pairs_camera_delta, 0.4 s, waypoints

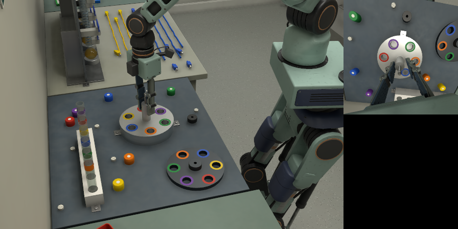R -80 -30 1313, 1 81 59, 61 46 -64, 37. Camera 853, -1 -80 -59

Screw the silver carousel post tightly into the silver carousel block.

position x=+1 y=+0 z=+0 rotation rx=-0.6 ry=-40.6 rz=-29.3
